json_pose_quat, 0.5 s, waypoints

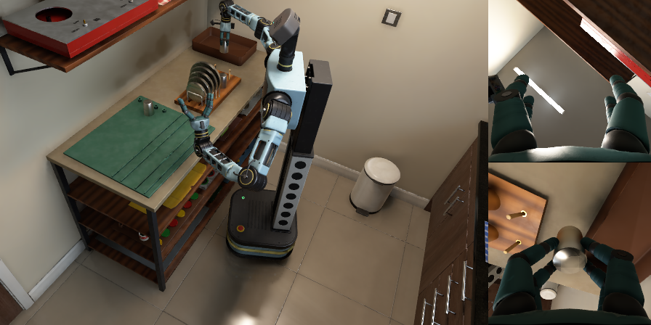R 365 -710 1018, 0 0 -100, 4 -100 0, 29, tips 19 -22 130, 19 23 130, -19 23 131, -19 -23 131. L 411 132 1190, 23 -45 86, 90 43 -2, 112, tips 19 66 131, 19 -66 131, -19 -66 131, -19 66 131. Base. Camera 216 1387 2128, -2 -70 -72, -99 -6 10
{"right": {"position": [0.365, -0.710, 1.018], "rotation": [0.001, -1.000, -0.018, 0.001], "gripper": 0.029, "thumb": [0.019, -0.022, 0.130], "index": [0.019, 0.023, 0.130], "middle": [-0.019, 0.023, 0.131], "ring": [-0.019, -0.023, 0.131]}, "left": {"position": [0.411, 0.132, 1.190], "rotation": [0.816, 0.131, 0.226, -0.516], "gripper": 0.112, "thumb": [0.019, 0.066, 0.131], "index": [0.019, -0.066, 0.131], "middle": [-0.019, -0.066, 0.131], "ring": [-0.019, 0.066, 0.131]}, "base": [0.000, 0.000, 0.000]}

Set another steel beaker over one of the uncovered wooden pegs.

{"right": {"position": [0.395, -0.605, 1.032], "rotation": [0.002, -0.951, -0.309, 0.002], "gripper": 0.015, "thumb": [0.018, -0.014, 0.128], "index": [0.021, 0.007, 0.125], "middle": [-0.017, 0.008, 0.126], "ring": [-0.017, -0.005, 0.125]}}
